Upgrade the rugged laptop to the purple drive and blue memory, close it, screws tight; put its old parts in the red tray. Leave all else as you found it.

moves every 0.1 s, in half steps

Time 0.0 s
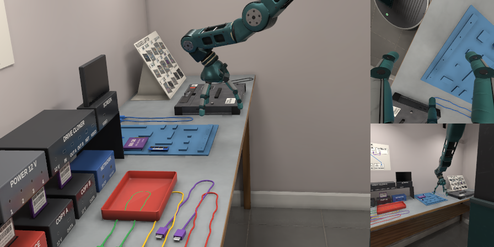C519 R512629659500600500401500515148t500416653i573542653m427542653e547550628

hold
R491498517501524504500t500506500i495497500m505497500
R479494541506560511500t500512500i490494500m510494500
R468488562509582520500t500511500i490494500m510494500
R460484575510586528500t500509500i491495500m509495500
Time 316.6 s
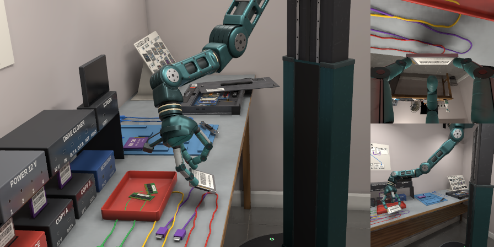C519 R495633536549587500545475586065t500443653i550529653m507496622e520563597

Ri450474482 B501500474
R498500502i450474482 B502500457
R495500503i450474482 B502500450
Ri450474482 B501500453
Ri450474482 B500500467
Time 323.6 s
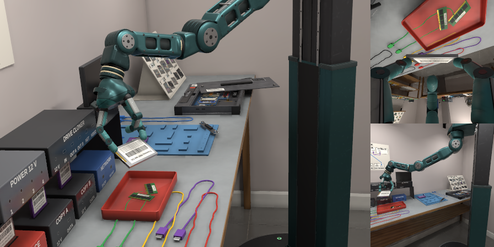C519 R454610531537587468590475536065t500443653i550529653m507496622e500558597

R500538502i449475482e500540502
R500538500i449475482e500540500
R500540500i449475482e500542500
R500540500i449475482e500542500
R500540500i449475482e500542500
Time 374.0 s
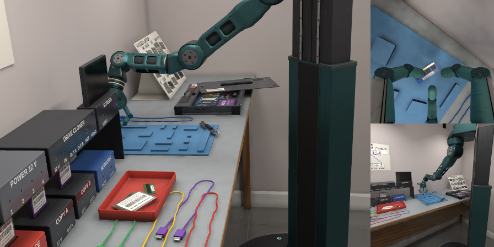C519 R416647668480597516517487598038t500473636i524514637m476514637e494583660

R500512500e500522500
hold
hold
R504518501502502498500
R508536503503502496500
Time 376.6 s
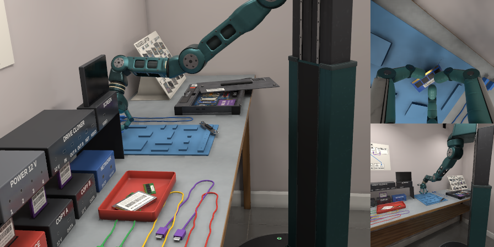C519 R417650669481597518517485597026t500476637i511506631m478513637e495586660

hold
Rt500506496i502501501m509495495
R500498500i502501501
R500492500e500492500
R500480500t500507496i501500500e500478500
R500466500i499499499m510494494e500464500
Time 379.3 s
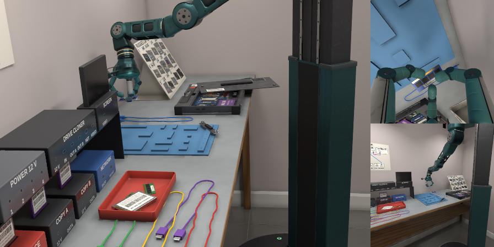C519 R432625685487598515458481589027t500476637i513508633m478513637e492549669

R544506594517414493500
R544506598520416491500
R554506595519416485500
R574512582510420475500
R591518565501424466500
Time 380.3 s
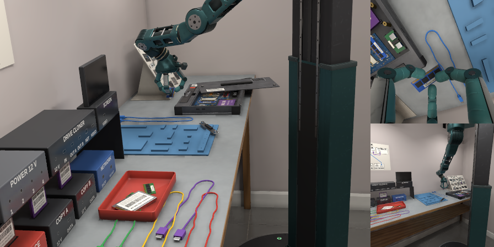C519 R473633725507600504409508459027t500476637i513508633m478513637e506559680

R583508580488414484500i501501500
R581506579486414486500
R579504579484412487500
R581504579482412487500
R581504579479414489500t500507496i499499500
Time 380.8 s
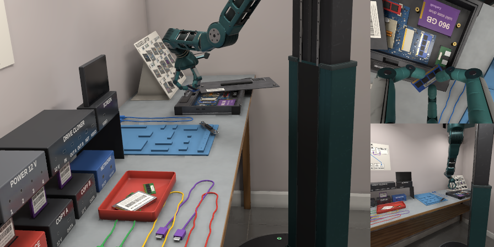C519 R495634746519598499470505405028t500476637i514508633m478513637e524571682

R581508581479414491500i498499499
R575516578479420493500m511494493
R552544555484444496500
R528570531492468499500m510494494
R512566514496484499500i501500500
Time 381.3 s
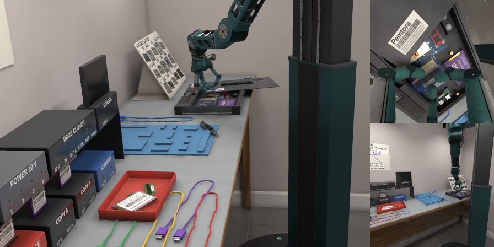C519 R512643763527596496529487405027t500476637i512507632m478513637e532568693

R503534505
R500510500502498502500
hold
R502500498
hold
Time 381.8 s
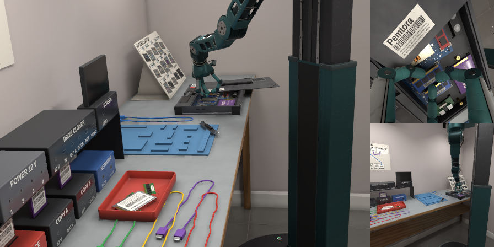C519 R513648763527596496532488406027t500476637i513508632m478513637e532566695

hold
hold
Re500510498
Re501518496
hold
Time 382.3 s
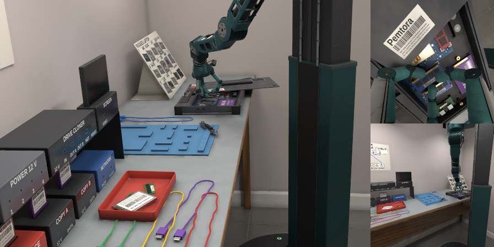C519 R512648763527596496531488406027t500476637i513508632m478513637e532568694

hold
hold
hold
R500506502499500494500
R498512502498500490500e476472525
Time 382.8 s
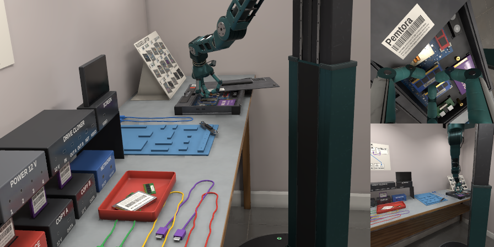C519 R513649763530595496531486406027t500476637i513508632m478513637e531567695

R498510500497500491500
R498506500
R500504500
R500506500
R502508500
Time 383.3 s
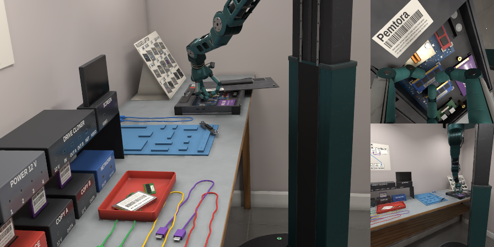C519 R512651763532594495531484406027t500476637i513508632m478513637e528563699

R500508500
hold
hold
hold
Rt500504498m506497497
Rt500499500m501500500
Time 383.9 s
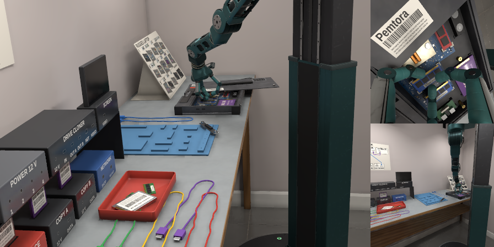C519 R512651763532595494531484406027t500476637i513508632m478513637e528561700

Ri501501500m499501500
Rt500498500i502501500m498501500
Rt500497500i503502500m497502500
Rt500496500
Rm496502501
Rm496502501
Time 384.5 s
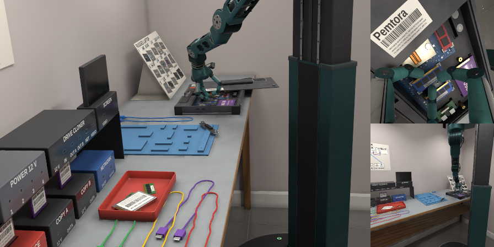C519 R513651763532595495531484406032t500473636i516509632m477513636e528561700

R500500498t500497501m496503501
R500492498m495503502
R500488498502506502500
R496490497505518509500t500501500i503502501m500500501
R498496498508524513500t500502500i505503503m503498500
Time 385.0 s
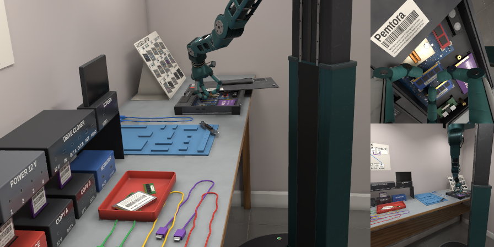C519 R512649763529596494526487404038t500470637i517510632m472516638e530566697

R498498500508526515500m504497499
R496498501505526517500t500502500i504502503
R495498503505526517500
R496500501508526515500i502501501
R496500499508526515500i501501501
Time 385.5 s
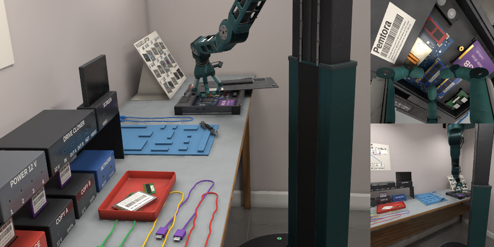C519 R510649764512599496502496400037t500473637i522513636m476514637e534570693

R496498499508526515500
R496498497506526515500
R496498499504518511500
R498500500503508505500
hold
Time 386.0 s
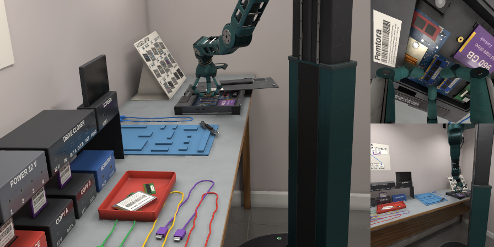C519 R509649764500600500484500401037t500473637i523513636m476514637e536573690

R500500500500500500500
Rt500506499i495497500m505497499
Rt500512499i490494500m510494499
Rt500512500i490494500m511494500
Rt500510500i491495500m510494500
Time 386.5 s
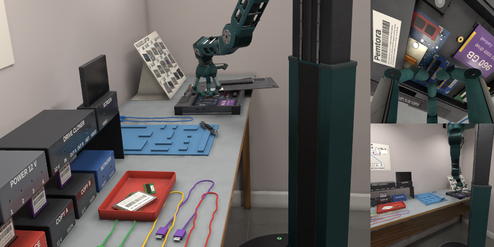C519 R509649764500600500484500401016t500484637i514508637m485509637e536573690

Rt500501500i495497500m504498500
Rt500502500i497498500m504498500
Rt500499499i498499499m502499499
Rt500503498i496497497m505497497
Rt500500499i499500500m501500500
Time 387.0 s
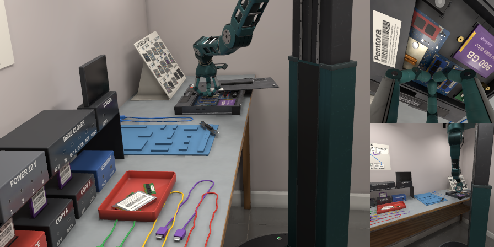C519 R509649764500600500484500401007t500487636i509505636m490506636e536573690

Rt500503499i496498498m503498498
R500502500t500501501i501501501m499501501
R500506500t500501500i498499499m502499499
R500510500t500500501i502501501m498501501
R500512500t500500501m499501501
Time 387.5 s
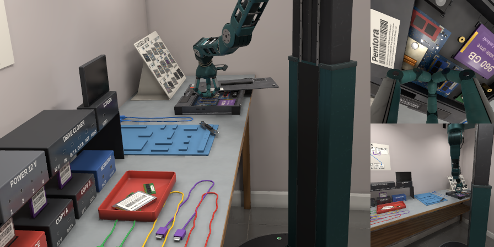C519 R509650764501600500484500401003t500489635i508504635m492505635e535573690

R500512500
R500510498
R500508498
R500508498
R500508498
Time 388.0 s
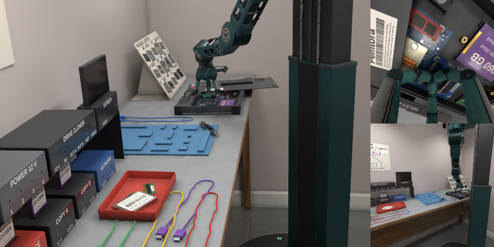C519 R509652764500600501484501401005t500489636i509505636m491505636e535572691

Rm499500501
R500498498t500493501i507504501m493504501
R500480498t500492501i508504501m492504501
R500464500i506503501
R500458498t500493500i506504500m493504500
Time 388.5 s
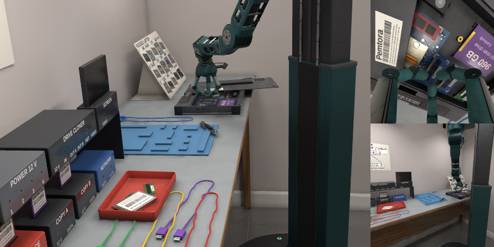C519 R509647764501600500484500401021t500481637i516509637m484509637e536574689

R500466498
R500484498m497502500
hold
R500500502
hold
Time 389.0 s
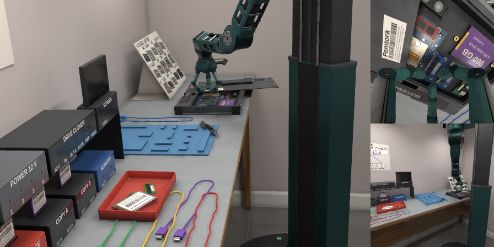C519 R509643764500600500484500401030t500477637i520511636m480512636e536574688

hold
R485472469500488500500t500501500
R467450438500476500500i499500500m501499500
R455456412500466500500
R449470397498460500500t500501500
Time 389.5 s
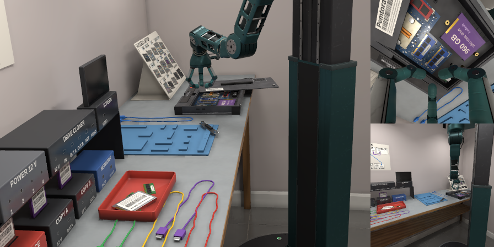C519 R503636752500600501499501400029t500477637i519511636m481511636e538580678

R446478392498456500500
R446480394498456500500
R446480394498458500500
R444478392498458500500
R444478392498456502500
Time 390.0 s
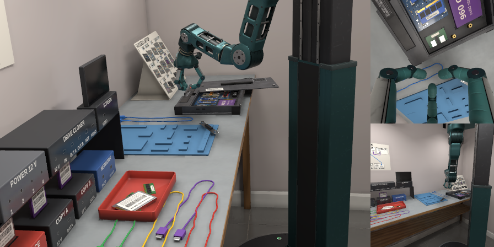C519 R487629720501600501543501409027t500478637i519511636m481511636e541587662

R449480399498458502500
R469488437498476500500
R489496478498492500500
hold
hold
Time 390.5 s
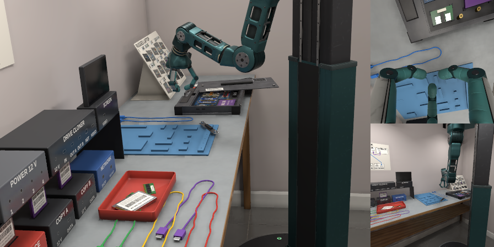C519 R481627710500600501556500417027t500478637i519511636m481511636e542588657

hold
hold
B499500503
B498500510
B495500522
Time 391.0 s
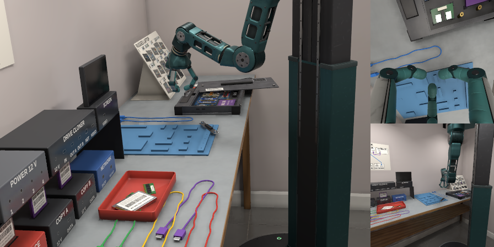C519 R480627708500600500558500418027t500478637i519511636m481511636e542588657

R500500500 B493500534
B491500544
R500500498 B488499553
R500500498 B486499561
B485499567
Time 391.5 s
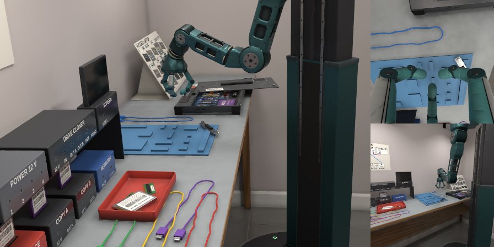C519 R477627693500600500571500429027t500478637i519511636m481511636e547588653

B484499572
R500500500 B483499575
B483499577
B483499577
B484499575
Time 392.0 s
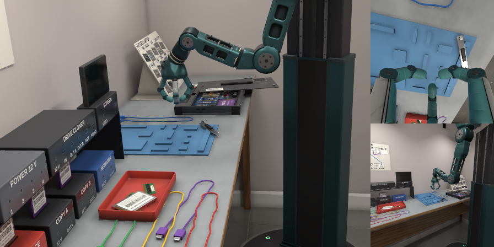C519 R478627665500600500589500455027t500478637i519511636m481511636e555588649

R500500500 B484499572
B485499567
B487499559
B489499551
B491499542
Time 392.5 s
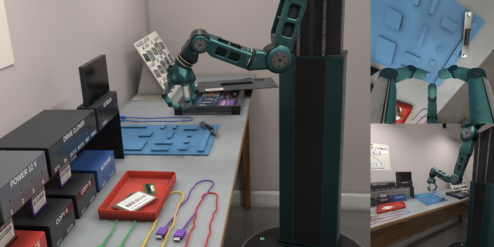C519 R484627645500600500597500476027t500478637i519511636m481511636e563588648

B493499532
R500500502 B495500520
B497500508
B495500496
R498500500 B486500482
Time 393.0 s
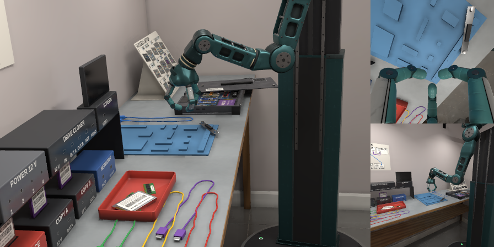C519 R486627644500600501598500480027t500478637i519511636m481511636e566588649

B474500466
R501498508 B464501452
B455502441
R503498509 B448503434
R503498505 B444503429
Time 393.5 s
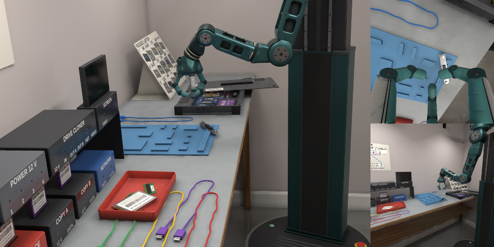C519 R493627688500600500592500461027t500478637i519511636m481511636e571588673

B442504427
B443504428
B447504433
B453503441
R499500496 B460502452
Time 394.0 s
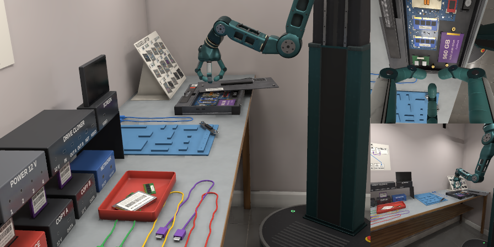C519 R512627736500600500580500440027t500478637i519511636m481511636e586588706

B470501464
B482501477
R495502493
hold
R495502493
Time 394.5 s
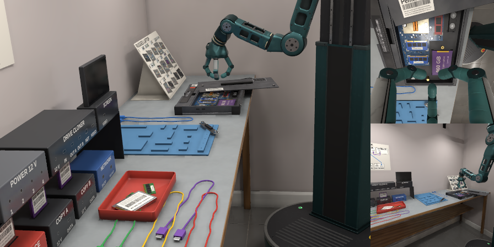C519 R520627749500600500576500435027t500478637i519511636m481511636e592588714

hold
hold
hold
hold
hold
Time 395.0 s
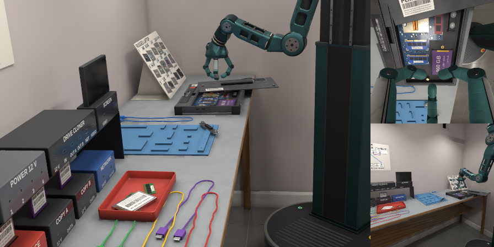C519 R520627749500600500576500435027t500478637i519511636m481511636e592588714

R497502491
R489506454
R483512412
R480516392
R479518389
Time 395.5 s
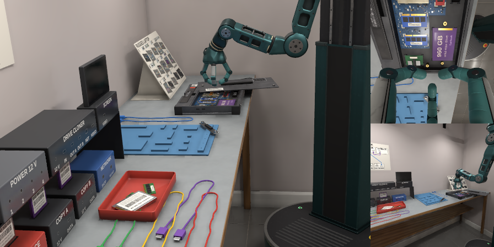C519 R517629733500600501576500435027t500478637i519511636m481511636e593588710

R476516391
R476516393
R478516393
R478516393
R478516391
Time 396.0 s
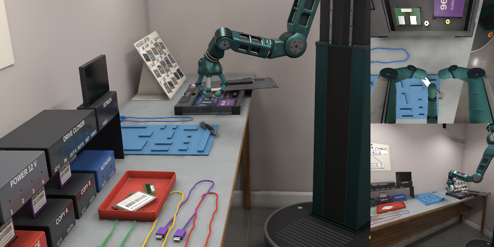C519 R510634700500600501576500435027t500478637i519511636m481511636e588587702

R478516391
R476516391
R478520395
R483542416
R489560444
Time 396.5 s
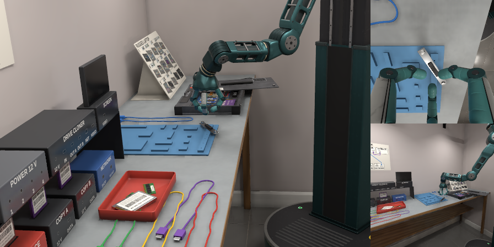C519 R504643674501600501576500435027t500478637i519511636m481511636e578582690

R494544471
hold
hold
hold
hold
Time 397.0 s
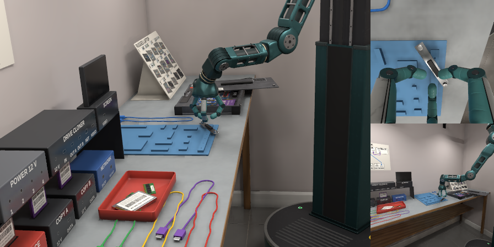C519 R504646671500600500576500435027t500478637i519511636m481511636e576580688

hold
R500524500498496500500
R500544500498494498500
R500542500
R498528500
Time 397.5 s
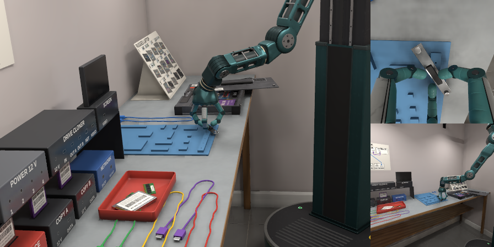C519 R504654671502600500577499437027t500478637i519511636m481511636e575579688

R500516500
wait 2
Rt500499501
Rt500501501i498499501m502499501
Rt500504501i496498501m504498501
hold
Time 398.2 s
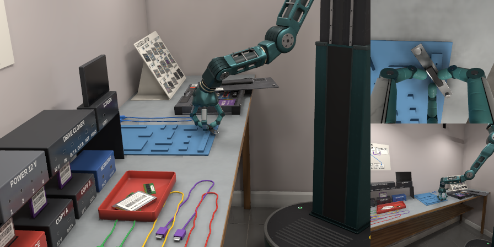C519 R504655671501600500577499437023t500480636i518510636m483510636e574579687

Rt500504500i501500500m504498500
Rt500499500i499500500m501500500
Rt500500499i496498498m503498498
R500502500t500502498i493496496m505497496
R500498500t500504497i491495495m507496495
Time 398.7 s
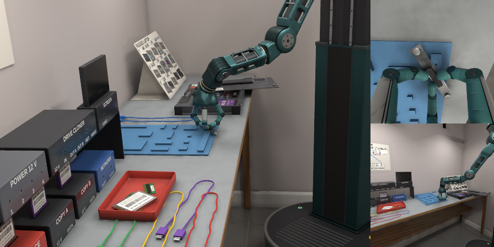C519 R504655671501600500577499437017t500483635i516509635m487508635e574579688

R500492500
R500486500t500502499i494497497m504498498
R500482500
R500480500
R502478500
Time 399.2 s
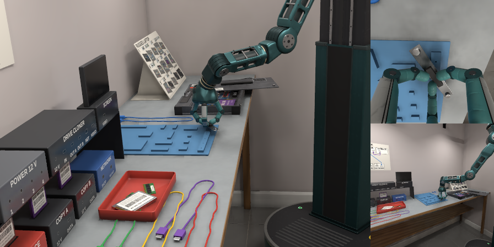C519 R504652671501600500577499437015t500485634i515509635m488507635e575580688

R502486500
hold
hold
R498494500
R498488500
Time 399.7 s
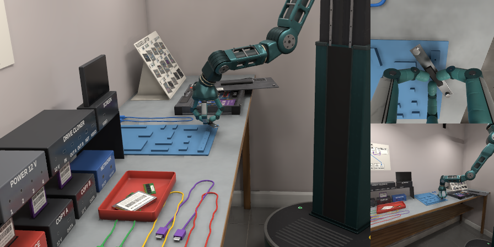C519 R504649671501600500577499437015t500485634i516509636m488507635e576580688

R500478502
R505472509
R508476526500506502500
R514484543500510502500
R519492562502514500500
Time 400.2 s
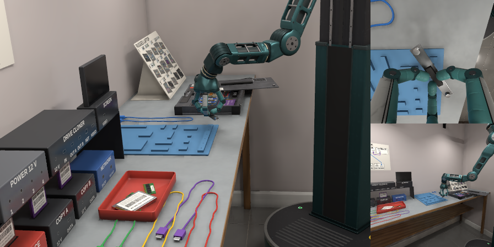C519 R506643678500600500574500433015t500485634i516509636m488507635e579582691

R521498572502516502500
R523500574502518502500
R525500575502518502500
R523500574500518502500
R523500574500518502500
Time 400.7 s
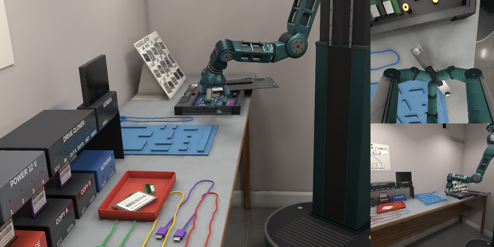C519 R512643699498600500562501421015t500485634i516509636m488507635e588587699

R523500574502518502500
R525500575502516502500
R523500576502516502500
R523500574502518502500
R523500574502518502500
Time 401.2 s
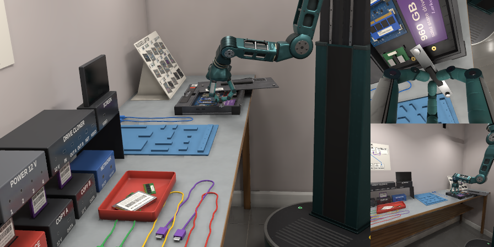C519 R519643720496600501548503412015t500485634i516509636m488507635e595589705

R523500574500516502500
R523500574500516502500
R523500572502518502500
R520500566502516502500
R518502555502512502500
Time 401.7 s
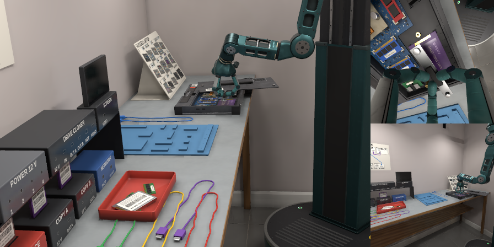C519 R525643739493600501534503406015t500485634i516509636m488507635e599590709

R513512536502508502500
R507520519500506500500
R503520509
R499512504
R500506500502500500500
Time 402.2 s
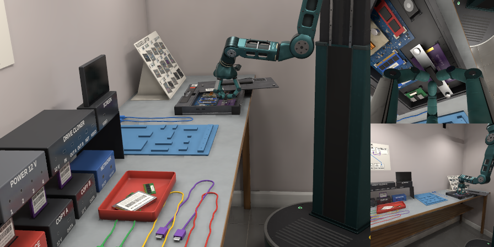C519 R526647743493600502530503405015t500485634i516509636m488507635e599590710

hold
hold
hold
R500510500500500498500
R502518500501500496500
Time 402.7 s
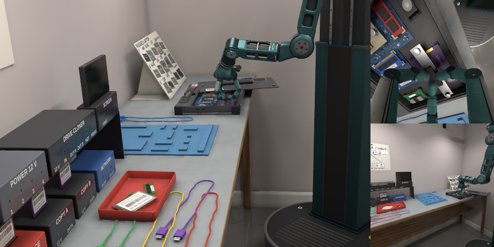C519 R526649743494600502530504405015t500485634i516509636m488507635e599590709

R502516500
R500510500
R500506500
R500506500
hold
